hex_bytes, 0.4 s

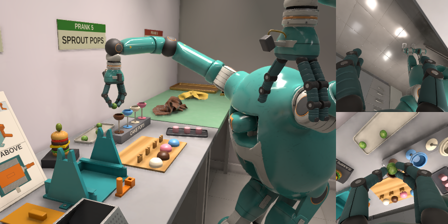R -224 271 1145, -2 100 0, 69 1 72, 16, tips 0 -18 145, 12 16 146, -12 14 146. L 243 117 532, 0 100 0, -35 0 94, 126, tips 0 75 145, 12 -74 147, -12 -74 147. Base. Camera 1283, 1 26 97, 100 -3 0

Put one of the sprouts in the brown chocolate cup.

6BB80F81F800800800FDA800800800800800800800800800800800800800800800000800800800800800800800800800800800800
